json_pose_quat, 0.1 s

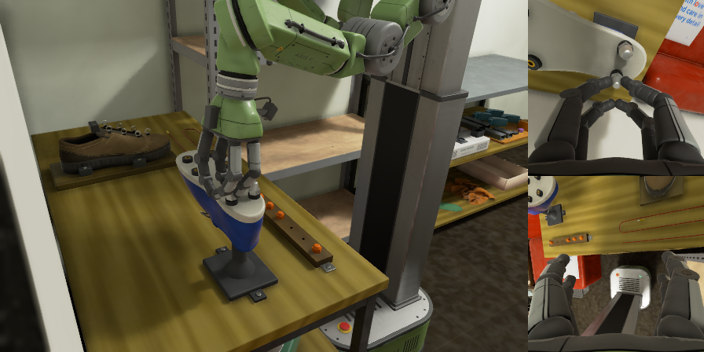R 344 -163 268, 37 32 -87, 0 -94 -34, 126, tips 18 -74 147, 18 74 147, -18 74 147, -18 -74 147. L 642 331 202, 17 5 -98, -27 96 0, 9, tips 19 13 147, 18 -12 146, -18 -7 144, -18 6 144. Base. Camera 872 878 538, -43 -77 -47, -88 47 2
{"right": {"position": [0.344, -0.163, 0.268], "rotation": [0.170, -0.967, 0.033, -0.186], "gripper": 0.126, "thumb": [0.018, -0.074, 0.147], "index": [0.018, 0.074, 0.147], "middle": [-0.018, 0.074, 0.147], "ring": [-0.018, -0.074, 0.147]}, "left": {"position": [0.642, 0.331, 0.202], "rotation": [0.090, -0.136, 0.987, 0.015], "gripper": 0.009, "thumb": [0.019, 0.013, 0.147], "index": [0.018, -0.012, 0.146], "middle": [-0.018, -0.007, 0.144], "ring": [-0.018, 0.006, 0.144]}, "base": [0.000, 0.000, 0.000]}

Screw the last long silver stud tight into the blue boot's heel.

{"left": {"position": [0.643, 0.323, 0.201], "rotation": [0.090, 0.116, 0.989, -0.008], "gripper": 0.000, "thumb": [0.018, 0.004, 0.143], "index": [0.018, 0.001, 0.141], "middle": [-0.018, -0.001, 0.142], "ring": [-0.018, -0.001, 0.141]}}
